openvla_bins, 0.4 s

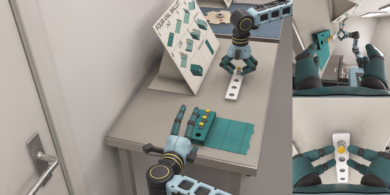R 356 -91 1374, 8 82 57, 92 16 -36, 25, tips 19 -20 109, 19 21 109, -19 20 109, -19 -20 109. L 120 92 994, 39 -49 78, -5 -86 -51, 112, tips 19 66 131, 19 -66 131, -19 -67 131, -19 66 131. Base. Camera 765, -8 -81 -57

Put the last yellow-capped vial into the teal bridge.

128 128 128 128 128 128 18 128 133 128 128 123 128 128 123 128 128 133 128 128 128 128 128 128 128 255 128 128 128 128 128 128 128 128 128 128 128 128 128 128 128
